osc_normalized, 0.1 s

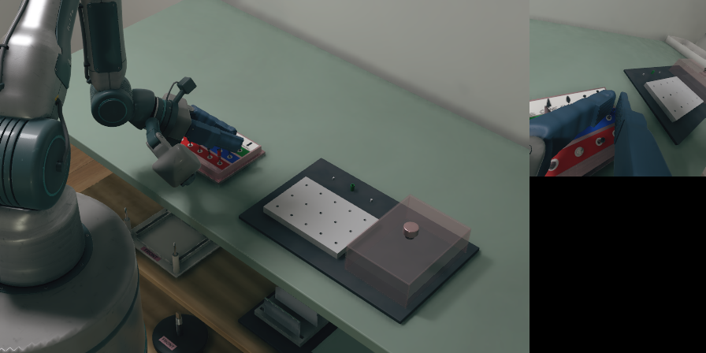R 512 20 59, 65 -59 -49, -65 -76 5, 6. Camera -487 -834 1081, 60 47 -64, 62 -78 1

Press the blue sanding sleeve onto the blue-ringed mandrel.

[0.000, 0.000, 0.000, 0.000, 0.000, 0.000, 1.00]
